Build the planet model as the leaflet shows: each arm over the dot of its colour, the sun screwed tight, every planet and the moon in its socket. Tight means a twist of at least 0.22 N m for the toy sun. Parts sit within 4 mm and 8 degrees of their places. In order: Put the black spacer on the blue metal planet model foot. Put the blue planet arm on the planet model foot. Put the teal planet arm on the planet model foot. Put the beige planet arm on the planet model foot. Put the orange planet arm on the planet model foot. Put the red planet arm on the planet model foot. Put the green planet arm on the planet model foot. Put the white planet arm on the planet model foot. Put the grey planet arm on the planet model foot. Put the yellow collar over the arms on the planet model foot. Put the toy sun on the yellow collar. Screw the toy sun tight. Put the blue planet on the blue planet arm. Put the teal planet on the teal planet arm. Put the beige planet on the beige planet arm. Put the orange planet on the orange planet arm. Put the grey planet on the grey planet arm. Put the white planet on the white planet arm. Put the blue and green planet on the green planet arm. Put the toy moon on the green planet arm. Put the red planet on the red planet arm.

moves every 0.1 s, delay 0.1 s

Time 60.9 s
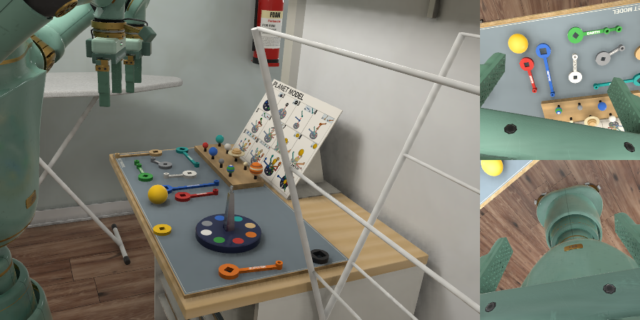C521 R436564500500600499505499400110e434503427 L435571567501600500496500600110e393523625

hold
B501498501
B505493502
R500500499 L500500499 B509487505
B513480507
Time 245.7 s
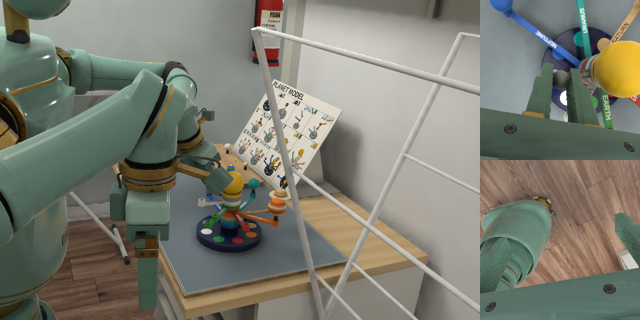C521 R479589379500600500516500401110e434551325 L493613510535587536572500430016e461563562

hold
hold
hold
L499500500500500500514
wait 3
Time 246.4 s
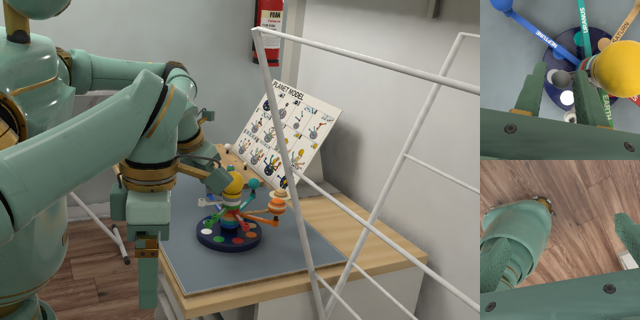C521 R479589379500600500516500401110e434551325 L493613510535587536572500430030e461563562

L500499500
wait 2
L499498500
L499488500
L500478504
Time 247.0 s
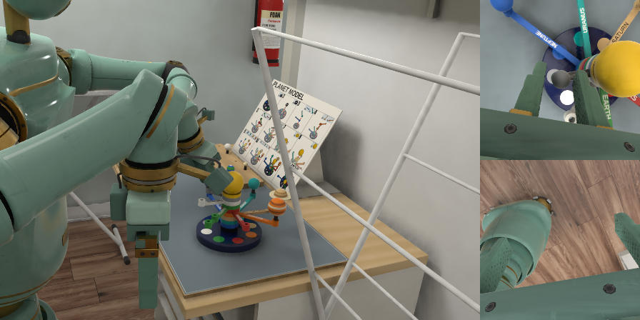C521 R479589379500600500516500401110e434551325 L492612510535587536572500430030e461563562

L501477520
L502483539500501501503
L503496553e463516541
L503508560500501500500
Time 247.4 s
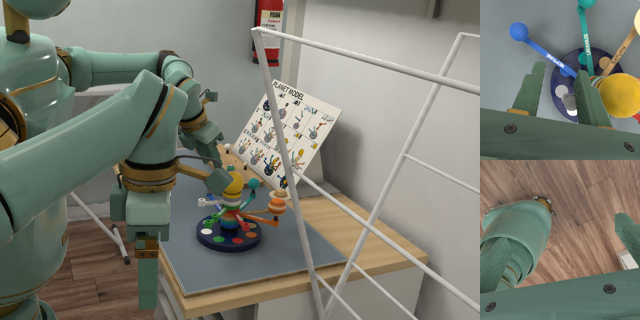C521 R479589379500600500516500401110e434551325 L493604522535587535571500429033e456558570

L503512562500502500500
L503512563501502499503
L503512563501501499500
L504512562500501499500
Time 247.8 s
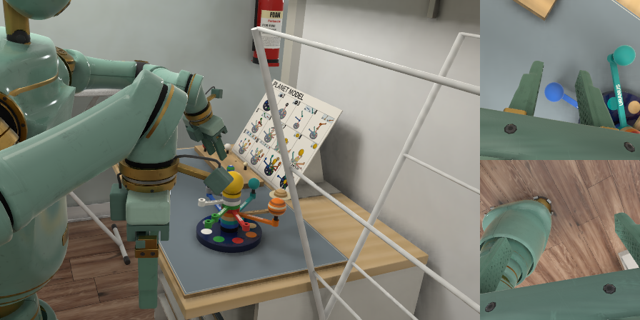C521 R479589379500600500516500401110e434551325 L495609550535587535569500428036e434568586

L504512563500502499500
L503512563500502499503
L503512563
L504512563501501499500
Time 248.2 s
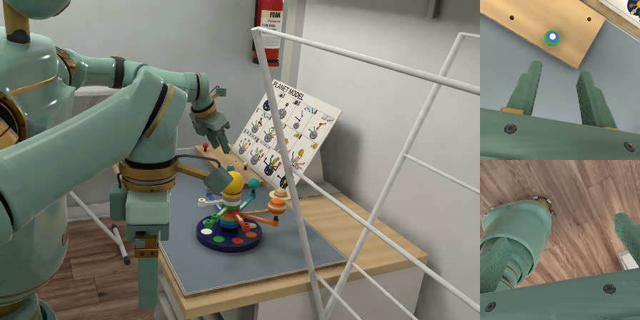C521 R479589379500600500516500401110e434551325 L497615578536587534568500426039e416568594

L504512562501502499500
L503512563500502500503
L504512562
L504513562500501499500
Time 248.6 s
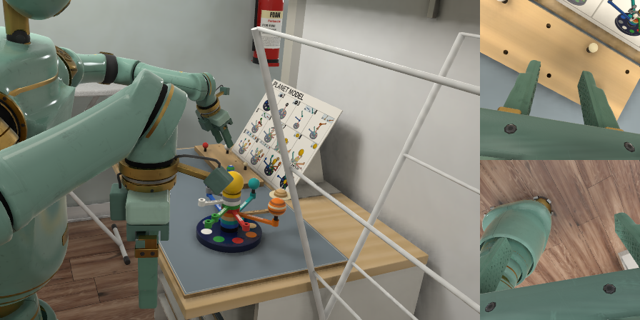C521 R479589379500600500516500401110e434551325 L498620605536587533566501425042e407566596

L504512561500502499500
L503511557
L503509544
L502506527501500499503
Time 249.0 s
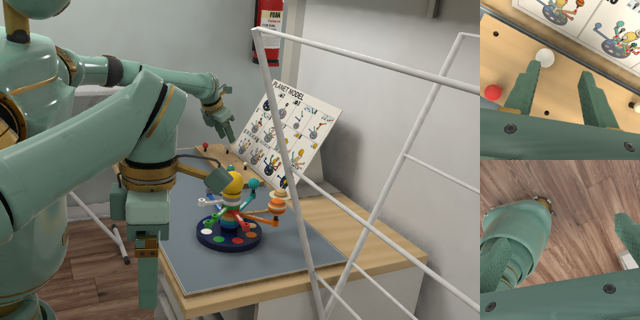C521 R479589379500600500516500401110e434551325 L499625631537587532564501423042e409568596

L501503514
L501501503500500499500
hold
hold
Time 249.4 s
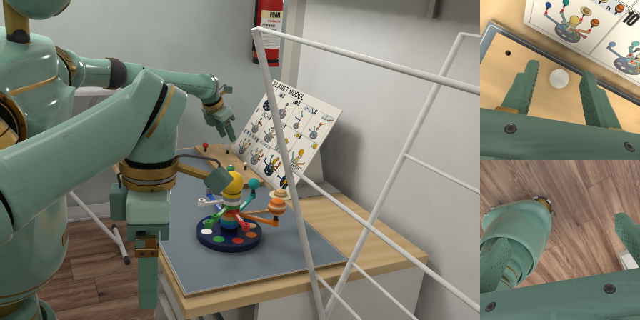C521 R479589379500600500516500401110e434551325 L500626636538587532564500423045e411570595

hold
hold
L501511499
L502522499
L501524499
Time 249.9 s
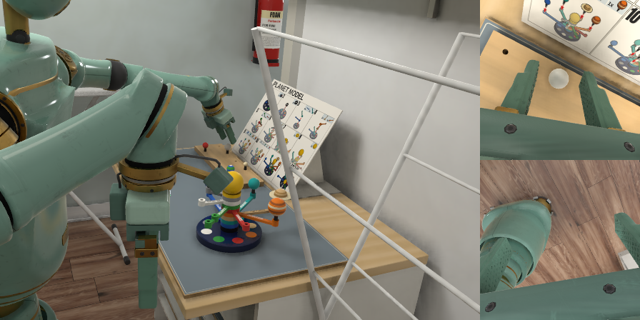C521 R479589379500600500516500401110e434551325 L500629636538587532564500423045e412570595

L500521499
L499511500
hold
L500500499
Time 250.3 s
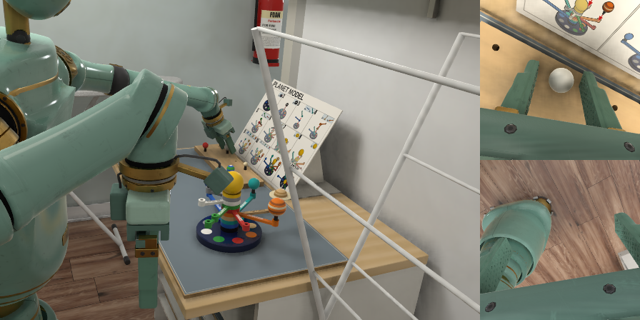C521 R479589379500600500516500401110e434551325 L501637636538587532564500423045e414574593

hold
hold
hold
L500499500500501500460
L500499500500501500460
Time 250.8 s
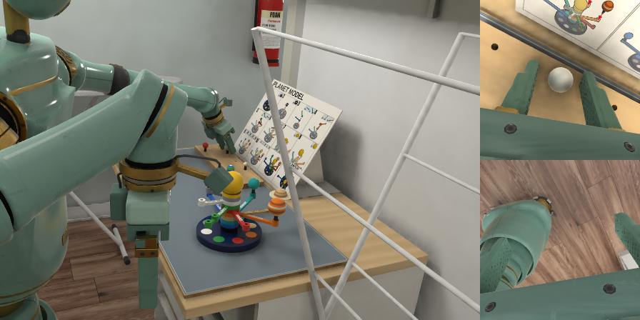C521 R479589379500600500516500401110e434551325 L501637636538587532564500423045e414574593

L499499500500500500461
hold
hold
L500500500
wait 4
L500494500
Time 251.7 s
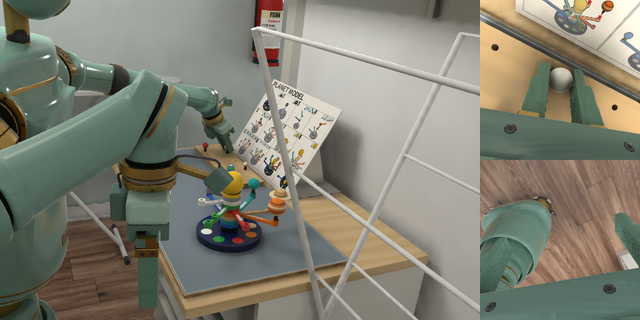C521 R479589379500600500516500401110e434551325 L501637636538587532564500423022e414574593

L500486499
L499475498
L499468494
L497471477
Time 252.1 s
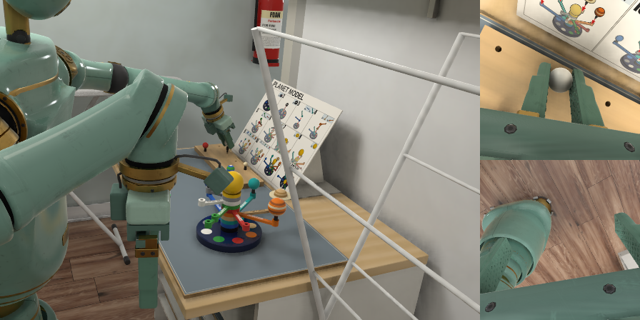C521 R479589379500600500516500401110e434551325 L501631635539587532564500423022e412572594

L495479458e485483506
L494484446e486485505
L493486440e491494502
L493487439e495496501
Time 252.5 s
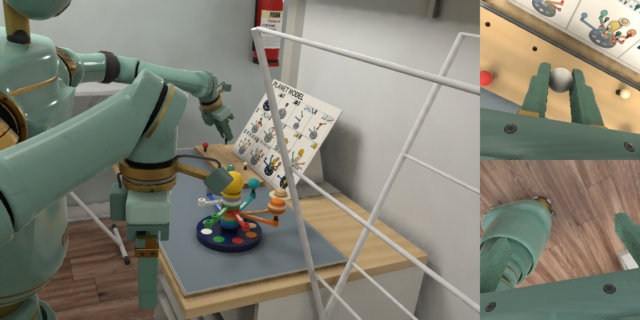C521 R479589379500600500516500401110e434551325 L499620620539586533564500423022e406565597

L493487439e502498500
L494488440
L494488439499500501500
L494487438
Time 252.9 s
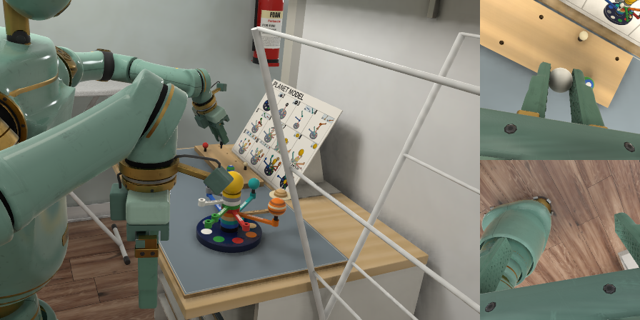C521 R479589379500600500516500401110e434551325 L496614593539586533564500423022e406564597

L494487439
L493487438
L493487439
L494487439
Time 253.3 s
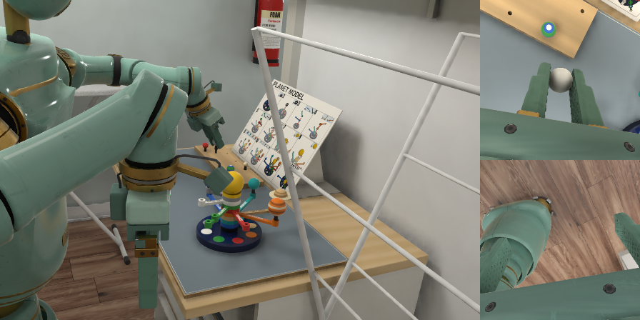C521 R479589379500600500516500401110e434551325 L493609566539586532564500423022e416567594

L494487439
L494487438500500501500
L494487438
L493486439
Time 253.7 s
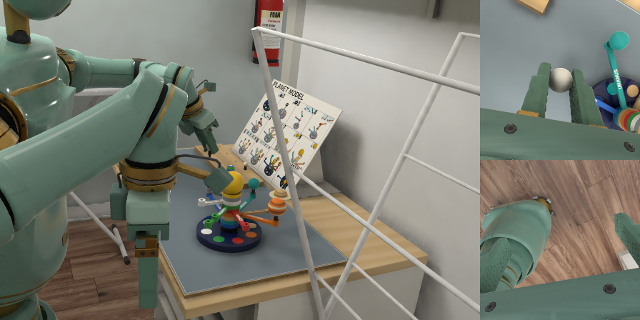C521 R479589379500600500516500401110e434551325 L490603540539586532564500423022e436566586

L493486439
L493487438500500501500
L493491440
L493507447
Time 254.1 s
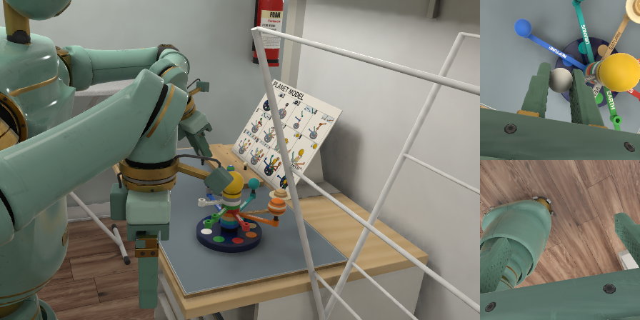C521 R479589379500600500516500401110e434551325 L488597513539586532564500423022e458552567

L495523457e523510458
L497528474e513522474
L498525489e505522489
L498514498e501514498
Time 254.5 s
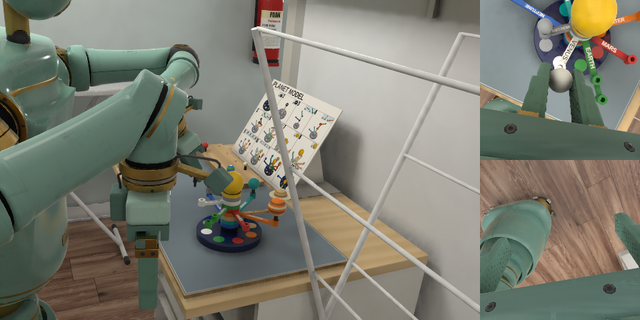C521 R479589379500600500516500401110e434551325 L486604495539586533564501423022e468552549

hold
hold
hold
L501500500
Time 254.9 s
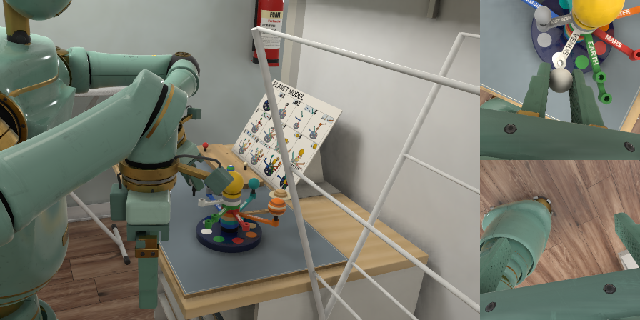C521 R479589379500600500516500401110e434551325 L485608494539587532564500423022e468555549

L503501502
L504501503
L504501503
L504501503
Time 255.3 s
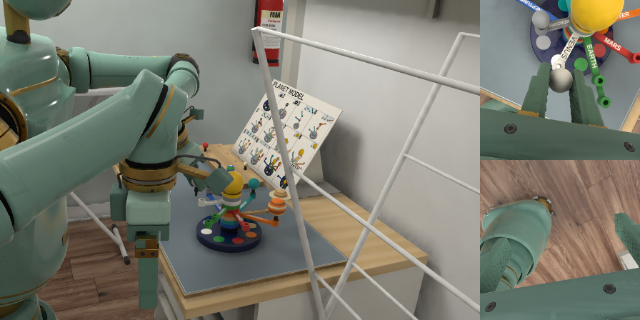C521 R479589379500600500516500401110e434551325 L487608495539587532564500423022e468556549

L504501504
L504500504
L504501503
L503502502
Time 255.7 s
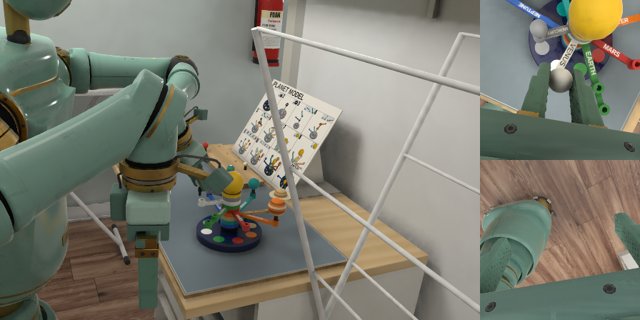C521 R479589379500600500516500401110e434551325 L489609497539587532564500423022e467558551

L502504502
L501505501
L500505500
L499505500
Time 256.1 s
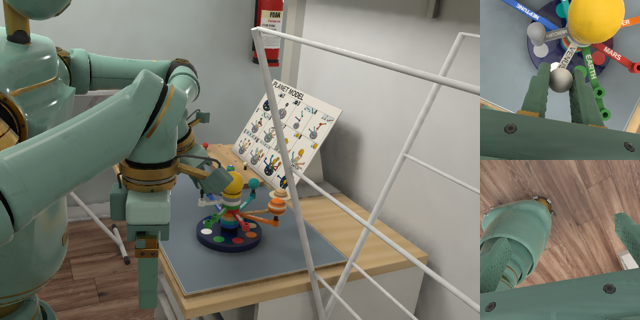C521 R479589379500600500516500401110e434551325 L490611497539587532564500423022e467560552

L499505500
L500505500
L500506500
L500505500
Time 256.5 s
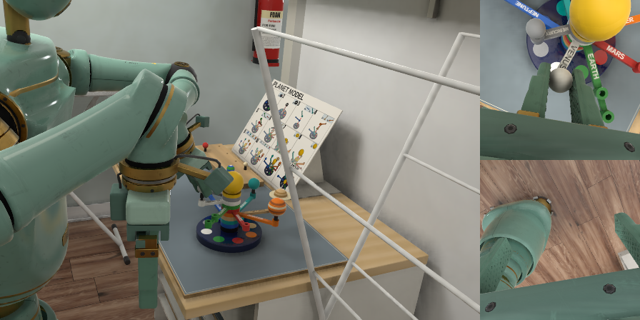C521 R479589379500600500516500401110e434551325 L490613497539587532564500423022e467562552

L499505500
hold
L500500500
hold
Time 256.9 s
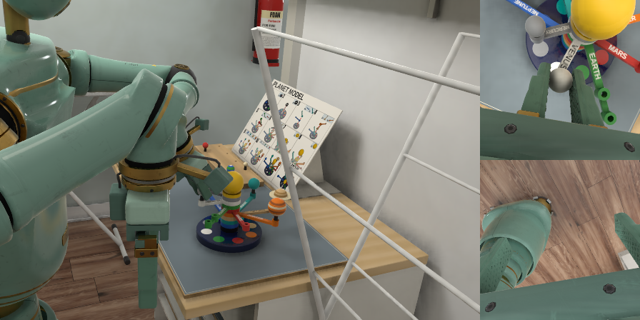C521 R479589379500600500516500401110e434551325 L490615497539586532564500423022e467563552

hold
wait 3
L499500500500500500514
hold
hold
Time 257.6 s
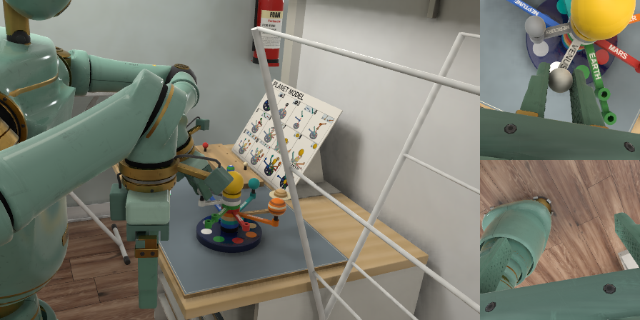C521 R479589379500600500516500401110e434551325 L490615497538587532564500423035e467563552

L500499500
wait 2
L499488500
L500476502
L502466513
